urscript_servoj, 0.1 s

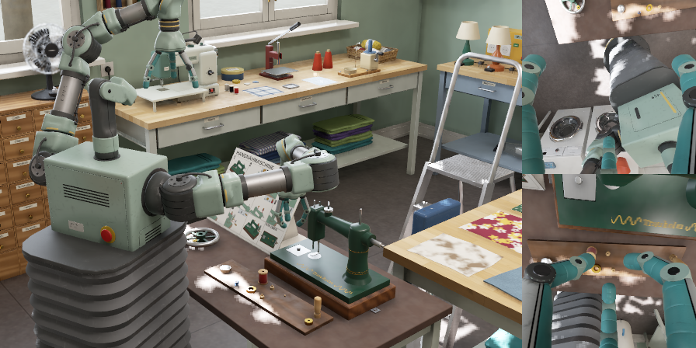R joints 100 53 -104 101 -116 100 -25, 495 -313 226, 0 -1 -100, -75 -66 0, 38, tips 0 -27 147, 24 14 147, -23 13 147. L joints 152 7 -107 63 -89 144 -89, 375 26 663, 0 0 -100, 0 -100 0, 142, tips 0 82 147, 71 -41 147, -71 -41 147. Torso joints 416. Base. Camera -1290 -1135 1150, 83 43 -36, 46 -89 0
servoj([1.7520, 0.9261, -1.8200, 1.7689, -2.0325, 1.7443, -0.4330]) # right
rq_move(186) # right
set_thumb([0.000, -0.027, 0.147]) # right
set_index([0.024, 0.014, 0.147]) # right
set_middle([-0.023, 0.013, 0.147]) # right
servoj([2.6447, 0.1213, -1.8730, 1.1023, -1.5462, 2.5160, -1.5571]) # left
rq_move(0) # left
set_thumb([0.000, 0.082, 0.147]) # left
set_index([0.071, -0.041, 0.147]) # left
set_middle([-0.071, -0.041, 0.147]) # left
set_torso([0.416])
set_base([0.000, 0.000, 0.0000])

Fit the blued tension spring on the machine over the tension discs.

servoj([1.6273, 0.9016, -1.8064, 1.9357, -2.1041, 1.6494, -0.2100]) # right
set_middle([-0.024, 0.013, 0.147]) # right
servoj([2.6453, 0.1227, -1.8705, 1.1057, -1.5453, 2.5138, -1.5528]) # left
set_base([0.000, 0.000, -0.0002])
